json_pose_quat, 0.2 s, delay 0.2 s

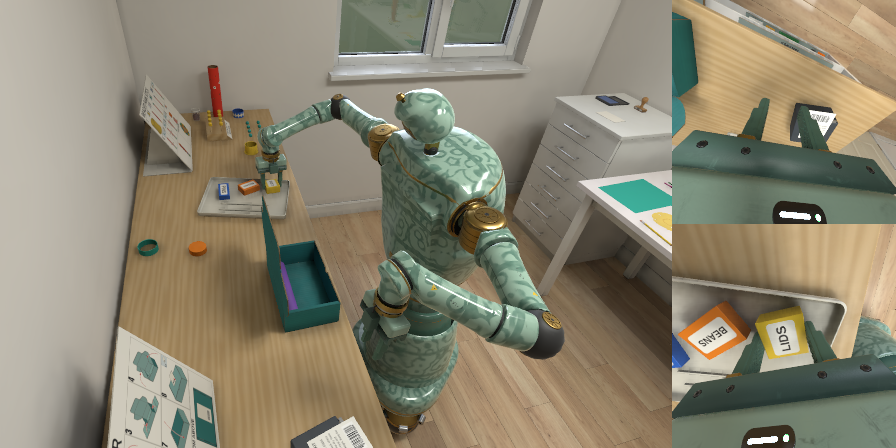R 389 -554 28, 1 0 -100, -100 6 -1, 54. L 459 359 193, 17 0 -99, -1 100 -1, 40. Base. Camera 815 814 972, -37 -69 -62, -90 42 6
{"right": {"position": [0.389, -0.554, 0.028], "rotation": [0.003, -0.684, 0.730, -0.002], "gripper": 0.054}, "left": {"position": [0.459, 0.359, 0.193], "rotation": [0.083, -0.008, 0.997, -0.003], "gripper": 0.040}, "base": [0.000, 0.000, 0.000]}

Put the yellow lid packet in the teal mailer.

{"right": {"position": [0.387, -0.551, 0.066], "rotation": [0.002, -0.682, 0.731, -0.030], "gripper": 0.051}}
